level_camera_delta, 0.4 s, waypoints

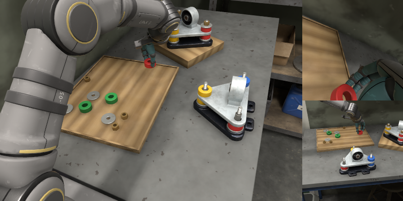R -28 433 677, 0 100 0, -36 0 93, 31, tips 13 17 104, 20 61 105, 5 61 105. Base. Camera 516, -4 67 74, 100 6 0

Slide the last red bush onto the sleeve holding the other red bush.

R602461385499480500485t504534488i498481495m500484494 B500500500
